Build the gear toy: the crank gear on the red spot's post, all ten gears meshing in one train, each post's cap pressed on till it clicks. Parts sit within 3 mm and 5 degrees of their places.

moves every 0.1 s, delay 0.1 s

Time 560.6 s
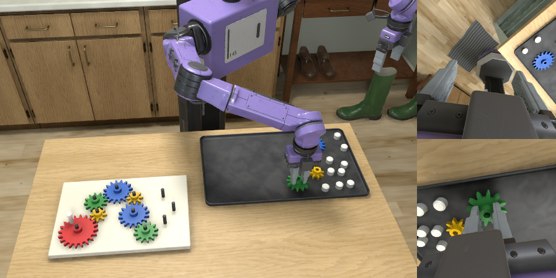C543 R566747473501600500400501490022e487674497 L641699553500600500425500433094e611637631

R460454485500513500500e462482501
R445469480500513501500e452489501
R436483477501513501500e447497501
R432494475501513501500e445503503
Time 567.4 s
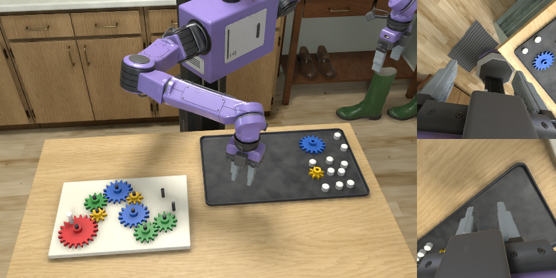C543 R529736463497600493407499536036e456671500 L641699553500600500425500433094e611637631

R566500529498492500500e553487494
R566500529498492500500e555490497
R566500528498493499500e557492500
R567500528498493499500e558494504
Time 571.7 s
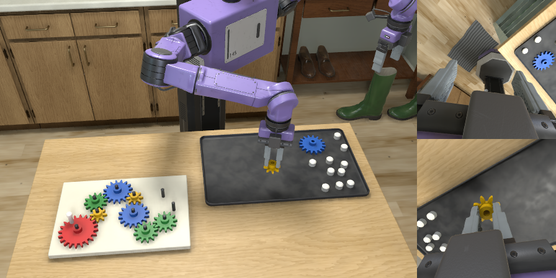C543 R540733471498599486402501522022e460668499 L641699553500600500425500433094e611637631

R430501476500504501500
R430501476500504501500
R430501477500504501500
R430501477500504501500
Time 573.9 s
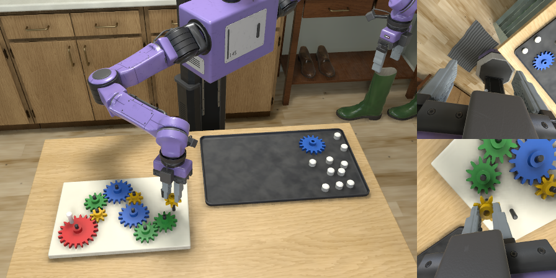C543 R474741448495599487407500537022e422696517 L641699553500600500425500433094e611637631

R500507500
R500507501
R500508500
R500507501
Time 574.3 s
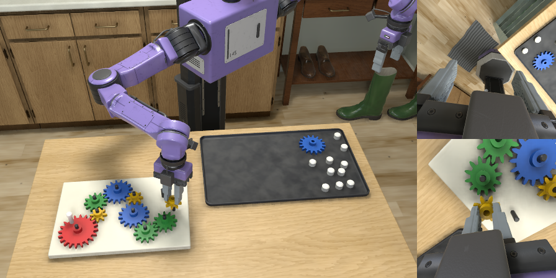C543 R474744448495599487407500537022e422697517 L641699553500600500425500433094e611637631

R500507500
R500507500
R500507500
R500507500
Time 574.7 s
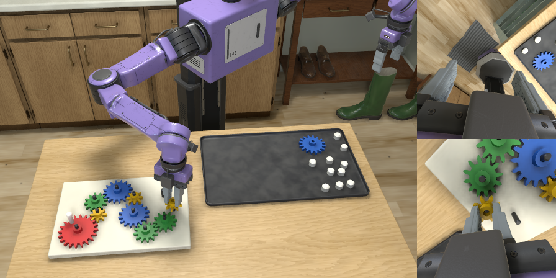C543 R474746448495599487407500537022e422697517 L641699553500600500425500433094e611637631

R500507500
R500508500
R500508500
R500508501
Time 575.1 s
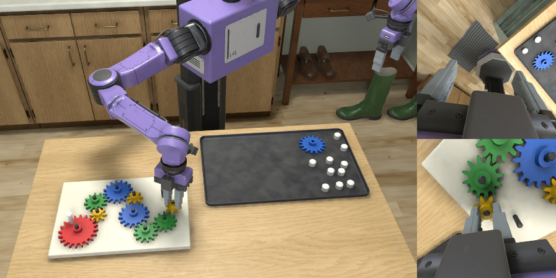C543 R474749447495599487407500537022e422697518 L641699553500600500425500433094e611637631

R500507501
R500505501
R500503500
hold
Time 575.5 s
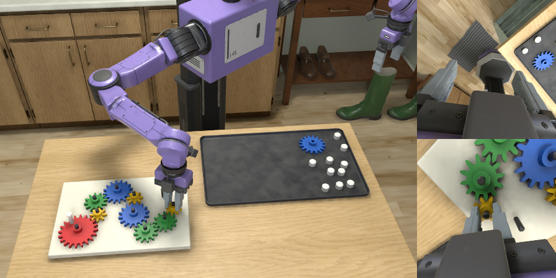C543 R474751448495599487407500537022e421697518 L641699553500600500425500433094e611637631

hold
hold
R500501500500500500511
hold
hold
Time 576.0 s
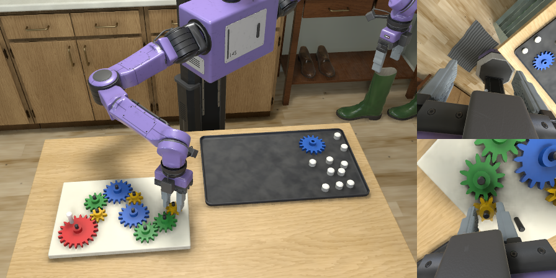C543 R474751448495599487407500537033e421697518 L641699553500600500425500433094e611637631

hold
R500497500
R500490500
R503480502
R511467507501500500500
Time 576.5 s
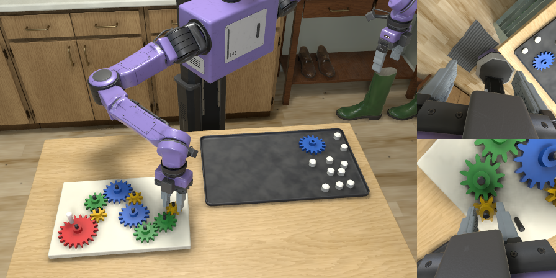C543 R474750448495599487407500537033e421697518 L641699553500600500425500433094e611637631

R523460514501500499503
R538464524502500499500
R551475532
R559487538502500500500
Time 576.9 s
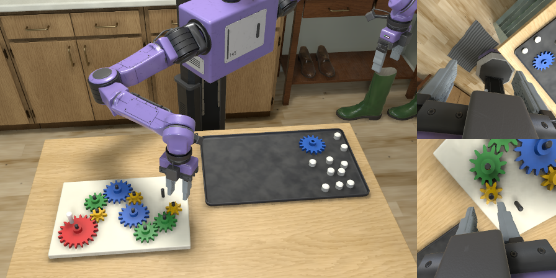C543 R482738453496599488407501537036e424693515 L641699553500600500425500433094e611637631

R562495539502500500500
R563499540503500499500
R563500541e530470480
R564500541503500498500e534471480
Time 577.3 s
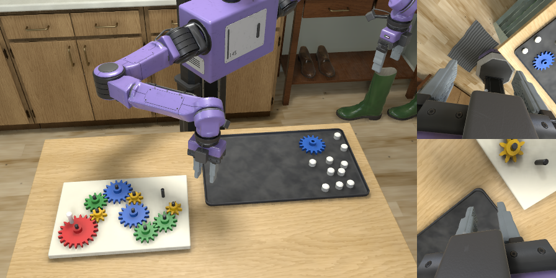C543 R502736465496599490407500537036e431683509 L641699553500600500425500433094e611637631

R564500541e539472480
R564501541
R564501541502500499500
R564500541502500498500
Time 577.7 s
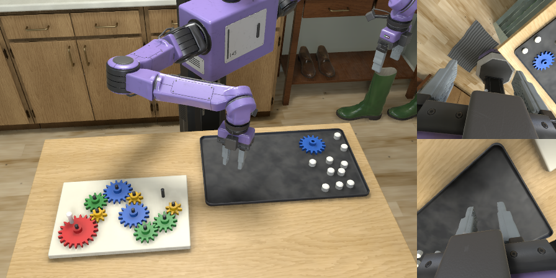C543 R523736479496600492407500537036e445673503 L641699553500600500425500433094e611637631

R564500541503500498500e556477488
R564500540
R564500540503500498500
R564501540e562485499
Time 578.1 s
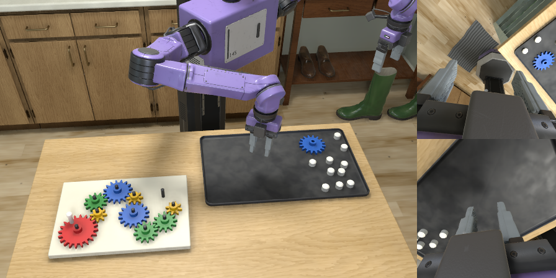C543 R543736492497600494407499537036e465665500 L641699553500600500425500433094e611637631

R564500541502500498500e562489502
R564500541502500498500e563493506
R564501541502500498500e563494510
R563506540502500498500e563500513
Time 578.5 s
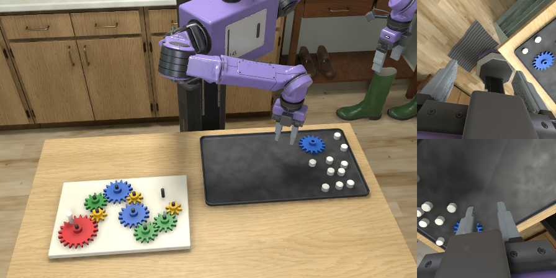C543 R563736506498600497407499537036e486662502 L641699553500600500425500433094e611637631

R560513538502499498500e561506514
R550525532502499498500e552514512
R538534523502500498500e540519508
R522535513e525520503
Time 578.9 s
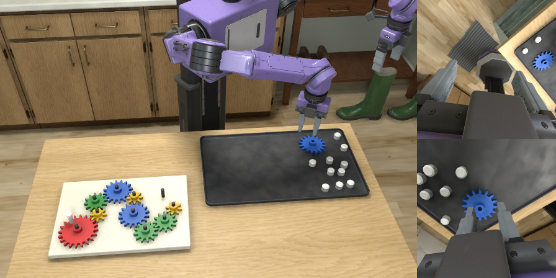C543 R583742519499600499407499537036e504665506 L641699553500600500425500433094e611637631

R510529506
R503518501
hold
hold
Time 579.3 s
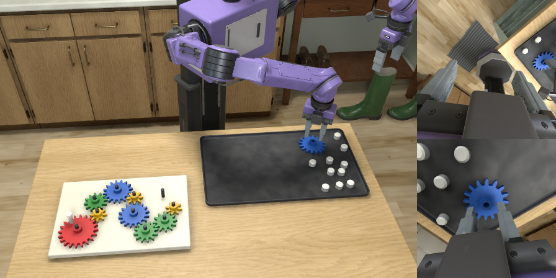C543 R586750520500600500407500537036e507669506 L641699553500600500425500433094e611636631

hold
hold
R500506500
R499512499
R499517500
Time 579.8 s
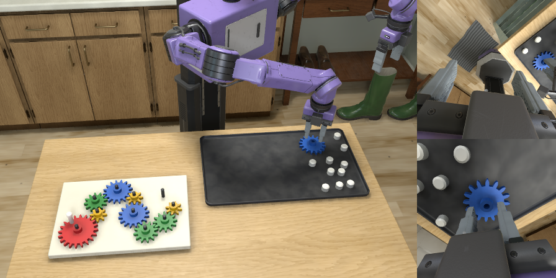C543 R586751520500600500407500537036e507669506 L641699553500600500425500433094e611636631

R499516499
R499512500
hold
hold
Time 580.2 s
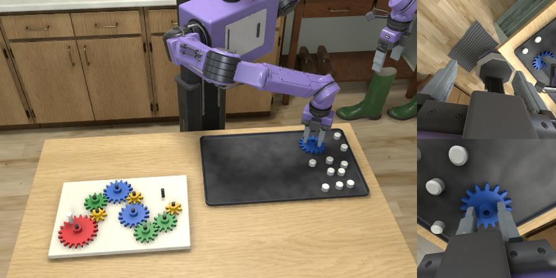C543 R586756520500600500407500537036e508671506 L641699553500600500425500433094e611636631

R500500500500500500464
hold
hold
hold
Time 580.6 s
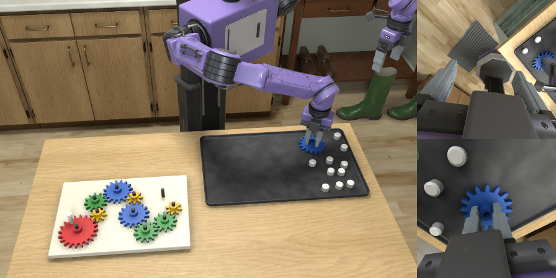C543 R586756520500600500407500537023e508671506 L641699553500600500425500433094e611636631

R500498500
R500492500
R500483500e495494500
R497467499e490487500
R491455497501501500500e483480499
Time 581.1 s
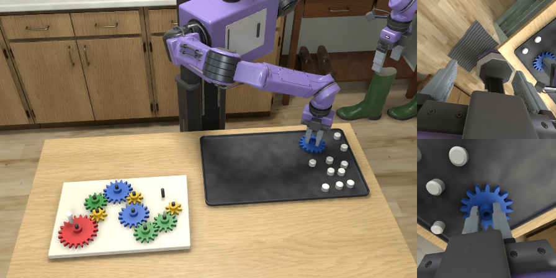C543 R586753520500600500407500537023e507669506 L641699553500600500425500433094e611637631

R479449490500502500500e471475497
R466453483e459477493
R452466477500502500500e447483490
R443480473501502501500e440491488
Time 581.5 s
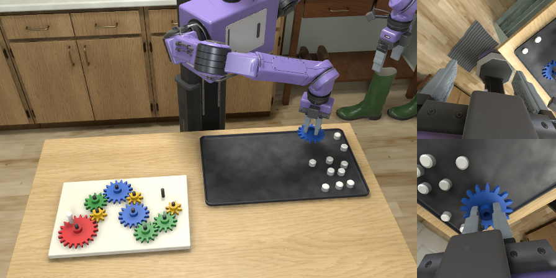C543 R579737516501600499408501539023e495662504 L641699553500600500425500433094e611637631

R437492470501503501500e437499489
R436497469e435505491
R436500469500503501500e434509495
R436500470500503501500e435514498
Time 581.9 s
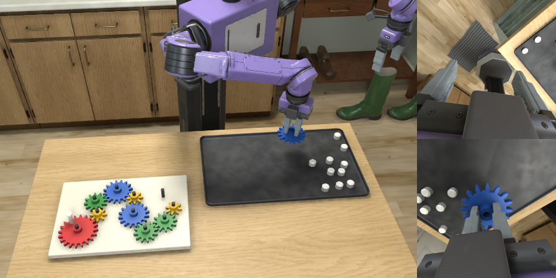C543 R559734506501600500409501541023e474662500 L641699553500600500425500433094e611637631

R435501470
R435501469500503501500
R435501469
R436501469500503501500e441529514
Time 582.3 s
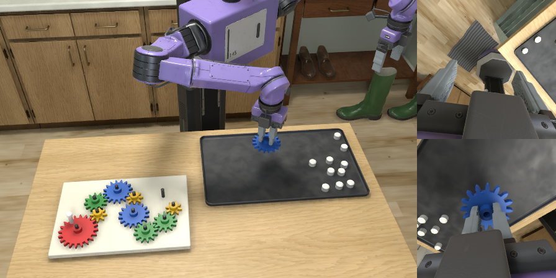C543 R538734496501600500410501544023e452668502 L641699553500600500425500433094e611637631

R436501470e444534517
R436501470500503502500e448540519
R436501470e453540522
R435501469500503502500
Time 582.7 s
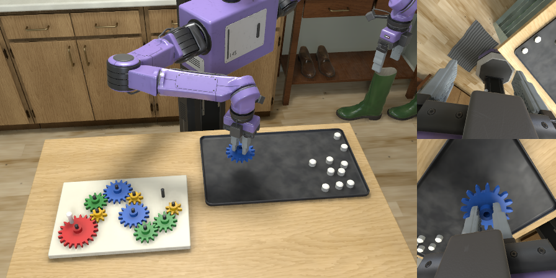C543 R518734486501600500411501546023e434681508 L641699553500600500425500433094e611637631

R435501469
R435501469500503501500
R436501470500503501500
R436501470500503501500
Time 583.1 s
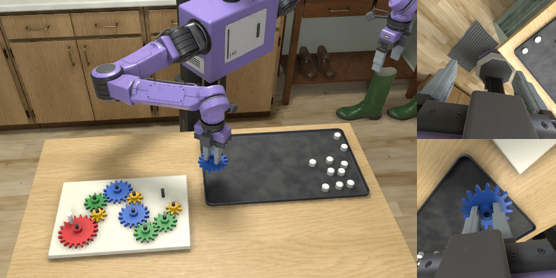C543 R497734476501600500413501549023e423694516 L641699553500600500425500433094e611636631

R436502470
R436504470500502501500
R442509473500503501500e492522515
R450515477e494520513
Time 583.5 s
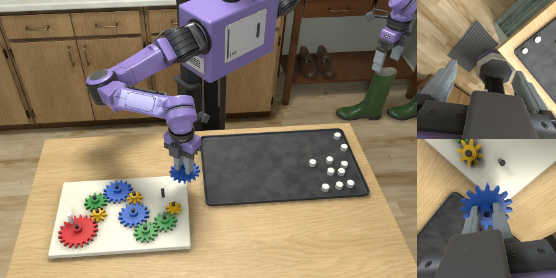C543 R477734466501600500414501551023e418702523 L641699553500600500425500433094e611637631

R466518484e497517509
R480519491500501501500
R492513496
hold
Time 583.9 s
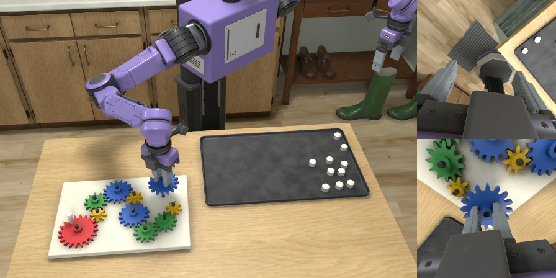C543 R466740460501600500415500553023e417707525 L640699553500600500425500433094e611637631

hold
hold
R500500500
R500502500500501500500
R500504500
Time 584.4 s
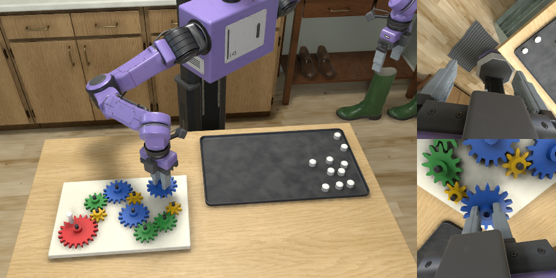C543 R466741460500600500415500553023e417707525 L641699553500600500425500433094e611637631

R500506500
R500507500
R500507500
R500507500
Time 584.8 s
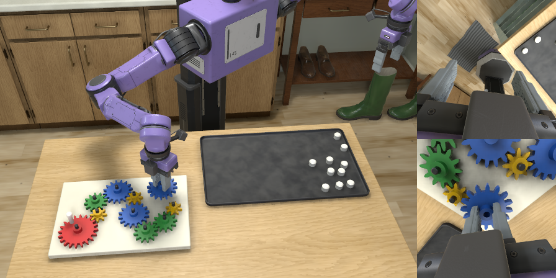C543 R466743460500600500416500554023e417708526 L641699553500600500425500433094e611637631

R500507500
R500507500
R500507500
R500507500
